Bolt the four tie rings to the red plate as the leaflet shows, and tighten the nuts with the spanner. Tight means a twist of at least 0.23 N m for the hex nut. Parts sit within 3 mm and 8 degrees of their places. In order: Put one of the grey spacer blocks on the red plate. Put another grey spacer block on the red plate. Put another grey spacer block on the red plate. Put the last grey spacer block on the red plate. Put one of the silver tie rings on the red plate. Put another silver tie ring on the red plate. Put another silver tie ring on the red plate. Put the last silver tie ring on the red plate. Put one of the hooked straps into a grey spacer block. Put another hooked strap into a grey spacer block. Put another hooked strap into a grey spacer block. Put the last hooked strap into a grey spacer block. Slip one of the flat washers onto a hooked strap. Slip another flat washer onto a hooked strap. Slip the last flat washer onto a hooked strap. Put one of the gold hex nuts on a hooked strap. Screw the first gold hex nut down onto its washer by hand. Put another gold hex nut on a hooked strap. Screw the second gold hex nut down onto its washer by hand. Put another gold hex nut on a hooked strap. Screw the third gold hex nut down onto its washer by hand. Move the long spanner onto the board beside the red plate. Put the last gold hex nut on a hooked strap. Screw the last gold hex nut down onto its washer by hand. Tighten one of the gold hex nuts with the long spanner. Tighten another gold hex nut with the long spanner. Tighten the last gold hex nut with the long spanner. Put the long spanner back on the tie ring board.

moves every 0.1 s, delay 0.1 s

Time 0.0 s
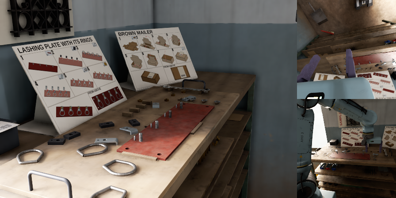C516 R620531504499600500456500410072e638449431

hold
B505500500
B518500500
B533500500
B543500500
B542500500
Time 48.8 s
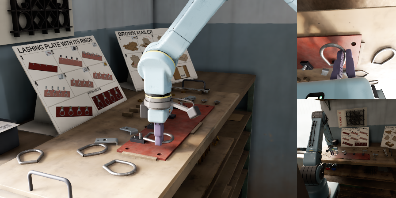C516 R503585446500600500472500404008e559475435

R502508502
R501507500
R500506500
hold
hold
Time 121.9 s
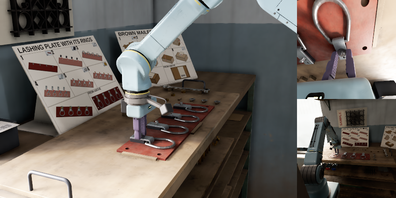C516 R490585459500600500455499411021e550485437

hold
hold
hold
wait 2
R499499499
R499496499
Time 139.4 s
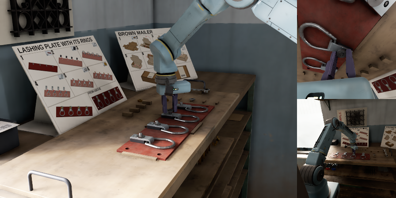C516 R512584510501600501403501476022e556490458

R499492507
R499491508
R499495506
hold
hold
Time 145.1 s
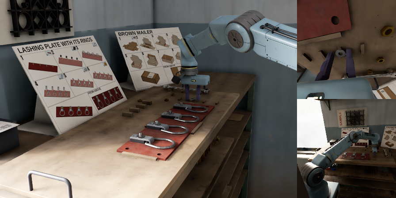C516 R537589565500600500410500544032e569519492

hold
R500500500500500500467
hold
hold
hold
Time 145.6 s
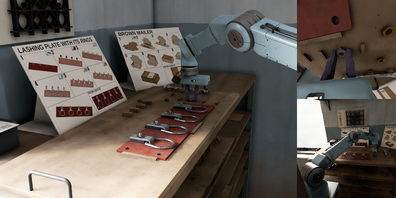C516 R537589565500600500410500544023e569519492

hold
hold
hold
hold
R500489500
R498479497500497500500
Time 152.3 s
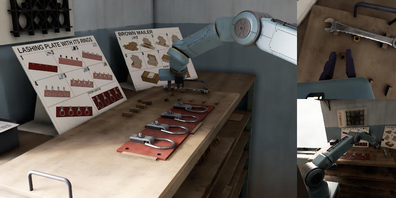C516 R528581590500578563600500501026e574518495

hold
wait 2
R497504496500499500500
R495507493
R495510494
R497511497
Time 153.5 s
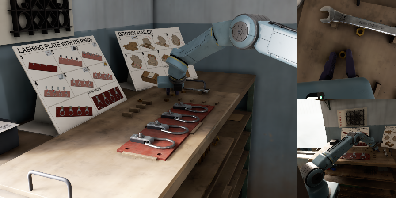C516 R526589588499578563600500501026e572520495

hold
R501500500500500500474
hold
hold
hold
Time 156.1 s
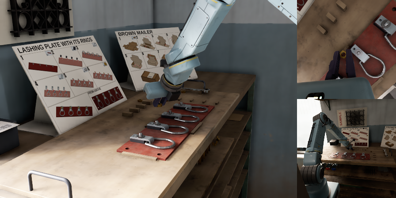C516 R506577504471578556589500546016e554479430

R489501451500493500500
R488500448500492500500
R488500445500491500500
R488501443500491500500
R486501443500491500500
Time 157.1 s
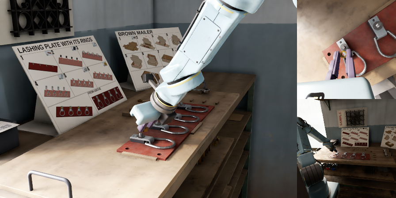C516 R495579460459578547575500566016e552483390

hold
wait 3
R496500503
R493501507
R493503508
R494504506
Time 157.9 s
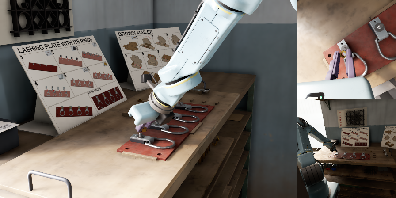C516 R493579462459578547575500566016e551483394

R496506504
R499507502
R500506500
R500504499
hold
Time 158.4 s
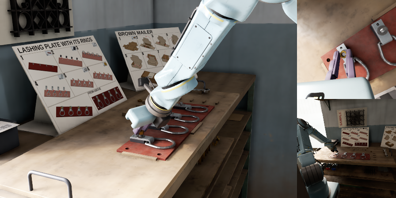C516 R492582464458578547575500566016e548487392

R500502500500500499500
hold
hold
R500502500500509500500
R501502500500519500500
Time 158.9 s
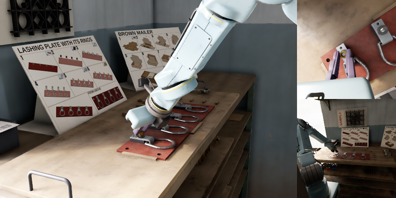C516 R492582464459578548576500565016e549485395

R501501500500526500500e502489533
R501501500500531500500e495503514
R501501499500535500500
R501501499500539501500
R501501499500540501500
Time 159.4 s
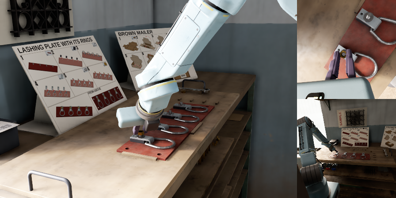C516 R493582463487578561598499522016e548484404

R501501498500535501500e484522500
R500501499500526501500
R499501499501514501500
R499501500501505501500
hold
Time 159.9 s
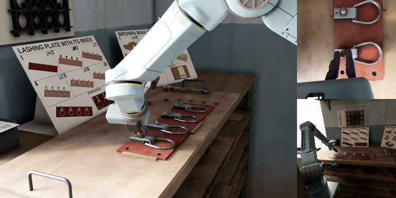C516 R493583462520578559595500468016e542493405

hold
R499501501500500500516
hold
hold
hold
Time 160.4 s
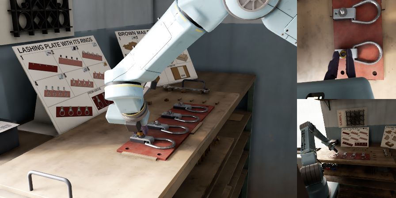C516 R493583462521578559595500468028e541493405

R500501500
R502500500
R505500499498498501500
R504500500493490502500
R501501502487480502500
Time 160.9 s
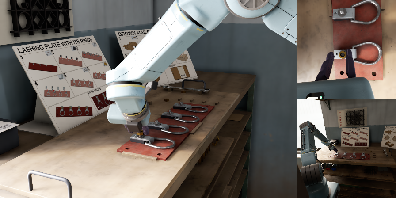C516 R495583461518580558596500471032e544490406

R500501503482473501500
R500501503479468500500
R499501503479468498500
R499501503480470496500
R497501502481471494500
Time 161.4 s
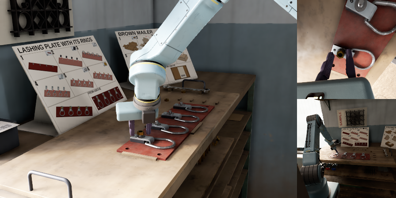C516 R494583463494595531597499523032e554479432

R497501501482471492500
R497501500484474492500
R497501500488480493500
R497501500492488495500
R498501499496495497500
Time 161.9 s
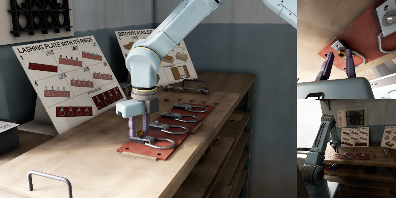C516 R493584463499600502577500564032e557484452

R500500499499499499500
hold
hold
R500500499500500500468
R499499498500502500500
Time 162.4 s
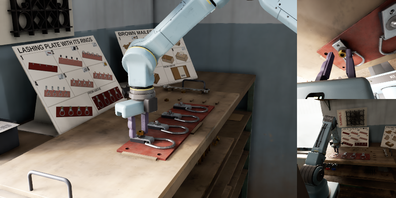C516 R493584463500600500575500566032e557484452

R500499497500513500500
R500499497500526500500
R501499496500540500500
R501499495500550500500
R500499495501555500500e494496476
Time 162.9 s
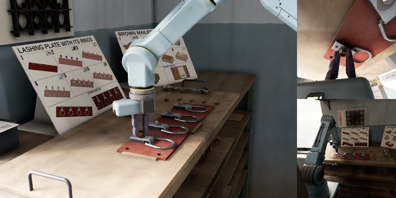C516 R493584461500600499599500516016e556483447

R500499495501556500500e493497475
R499499495501556500500e493498476
R498499495500556500500e493500477
R498499496501555500500
R497499496501556500500
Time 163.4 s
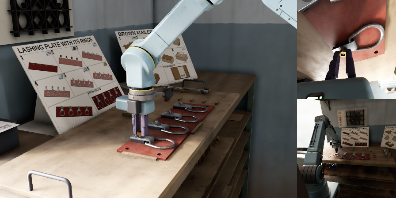C516 R492584459500600500564500423016e551483435

R497499497500556500500
R497499497500556500500
R496499498501556500500
R496499499501555500500
R497499500501556500500e491509476
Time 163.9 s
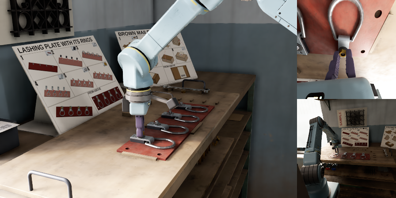C516 R490584459500600500466500406016e547486425

R497499500501556500500
R498499501501556500500
R498499502500556500500
R499499502500556500500
R500499502501555501500
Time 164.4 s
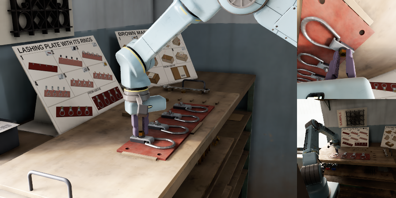C516 R489584461500600500402500482016e542492414

R500499502501556500500e491515479
R501499502500556500500
R502499502500555501500
R503498502500556500500
R503498501500556500500e493520481
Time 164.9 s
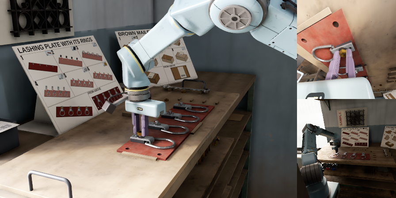C516 R489584463500600500435500576016e537500405

R504498501501556501500
R504498500501555501500
R504498499501555500500
R504498498501555500500
R504498498501553501500
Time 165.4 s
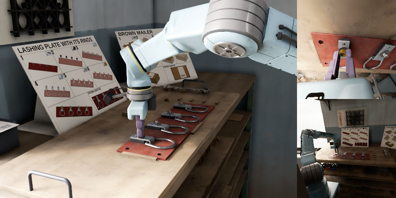C516 R491584463501600500533500594016e533512397

R503498497501545501500
R502498498500534500500
R501498498500518500500
hold
hold
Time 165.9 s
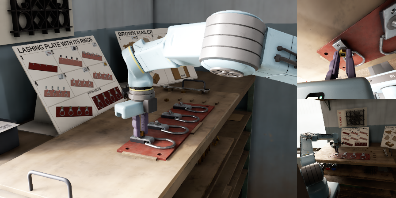C516 R492584462500600500575500566016e532518393

R501498499500500500516
hold
hold
hold
hold
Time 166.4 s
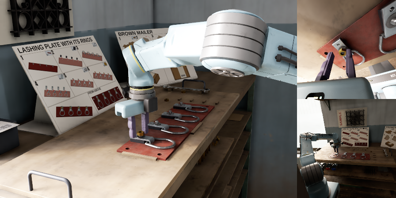C516 R493584462500600500576500565032e532517393

R502501502
R503501505500497500500e499502502
R502501506500487500500
R499501504500474500500
R496500503499459500500
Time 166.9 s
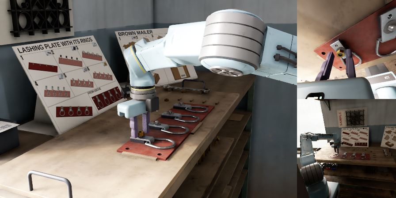C516 R493584464500600500561500579032e532516395

R494500502499450499500
R493500502500446500500
R492500500500445500500e505482515
R493499499499445499500e505484515
R494500498499445499500e505484515
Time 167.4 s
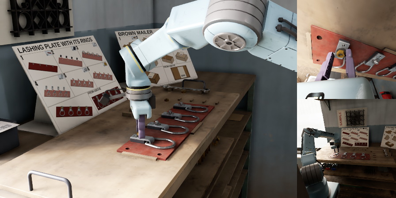C516 R490584464500600500467500594032e535505403

R494500496499445500500
R495500495500445500500
R496499494500445500500
R497499493500445499500
R499500492499445499500
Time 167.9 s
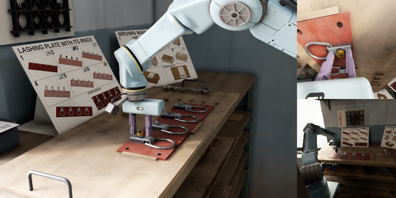C516 R487584462500600501402500519032e539496411

R500500492499445500500
R502499494500445500500e509487513
R504500494500445500500e509488512
R505500493500445499500
R506499496500445499500
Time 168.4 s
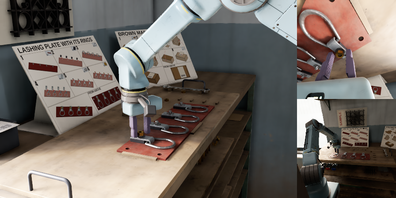C516 R488584458500600500434500425032e544489419

R507500497499445500500
R507500498499445500500
R507500500500445500500
R507500500500445500500
R507500503500445499500
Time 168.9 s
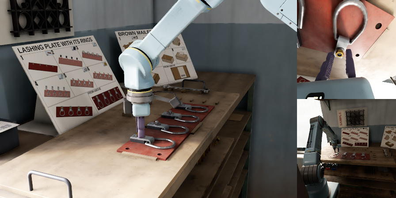C516 R492584457500600500532500405032e550483430

R506500504500445500500e508495519
R505500505499445500500
R504500506499445500500
R503500507500446500500
R501500507500445500500
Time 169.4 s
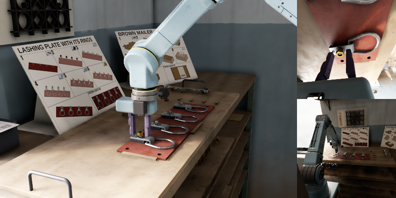C516 R495584460500600500598500479032e555481442

R497500506500445499500
R494500505499447499500
R495500503499455500500
R497500503500467500500
R498500501500482500500
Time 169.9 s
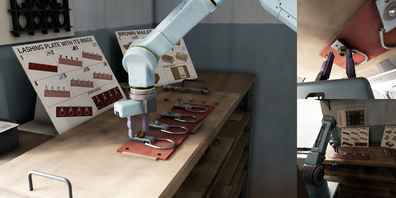C516 R493584462500600500579499562032e557484452

hold
hold
R499500500500500500468
R498500500500502500500
R499500499500513500500e498498492
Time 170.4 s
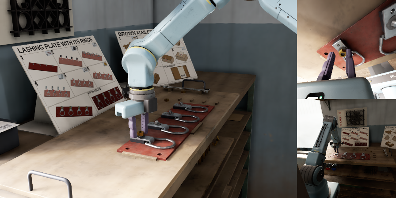C516 R493584463501600500576500565018e557485452

R500500497500526500500
R501500496500540501500
R500500496500550501500
R500500495500555500500
R499500495501556500500
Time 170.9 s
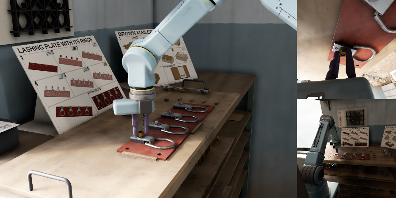C516 R493584461500600499600500495016e555483445

R498500495501556500500
R497500495500556500500
R496500496500556501500e491502475
R496500497501556500500
R495500497501555500500
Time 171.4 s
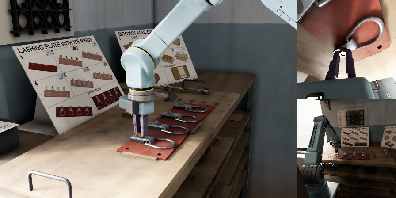C516 R492584459500600499546499411016e550483433

R495500498501555501500
R494500499501556501500
R494500500501556500500
R495500501501557500500
R495500502501556501500
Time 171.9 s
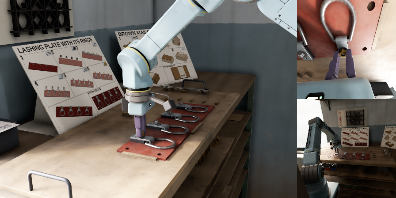C516 R490584459500600500447500415016e546487422

R496500503501556501500
R496500504501556501500e490514479
R497500504501556500500e489516478
R498500504501555500500e490516481
R499500505501556501500e491515482
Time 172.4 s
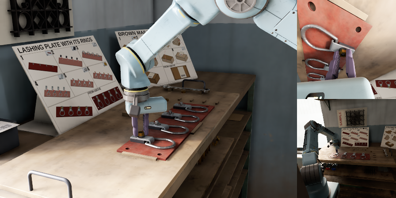C516 R489584461501600500400501502016e541494412

R500500505501557501500e492516483
R501500504501556501500e492517483
R502500504501556501500e492518483
R502500503501555500500e492519483
R503500503501555500500
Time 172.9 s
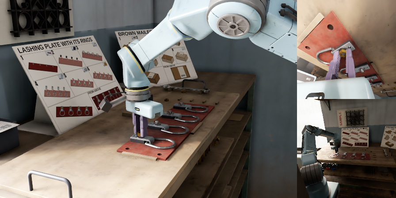C516 R490584463501600500452501588016e536503403

R503500502501556501500
R504500501501556501500
R504500500501555500500
R503500499501554500500
R503500499502545500500
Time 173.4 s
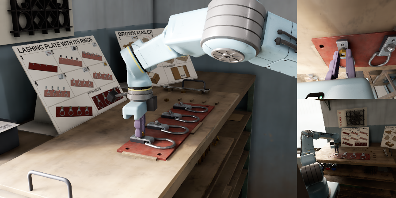C516 R492584463500600499551501586016e533514396

R502500499502533500500e497517489
R501500499501518500500
hold
hold
R500500500500500500516
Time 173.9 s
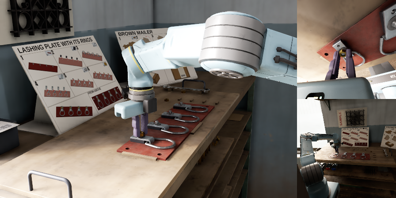C516 R492584463500600500575500566016e532518393

hold
hold
hold
R500500500
R502500502
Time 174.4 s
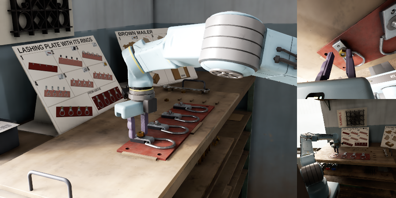C516 R492584463500600500575500566032e532518393

R504500503500498500500
R503500504500487500500
R499500503500474500500
R496500503500460500500
R494500503500450500500e503483514
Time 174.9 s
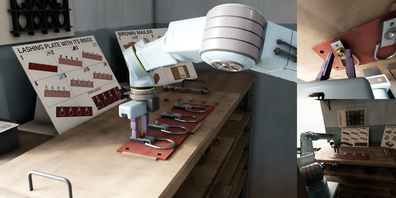C516 R492585464500600500546500589032e533513396

R493500502499446499500
R492500500500445499500
R493499499500445500500
R493499497499445500500
R494500496499445499500
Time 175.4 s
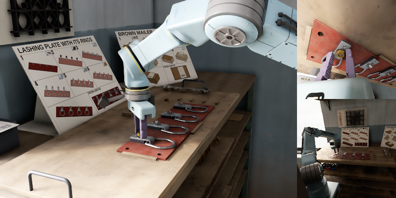C516 R489584464500600500448500585032e536503405

R495500495500445499500e506486513
R496500494500444500500e506487512
R497500493499444500500
R499500493499445499500
R501499493500446499500
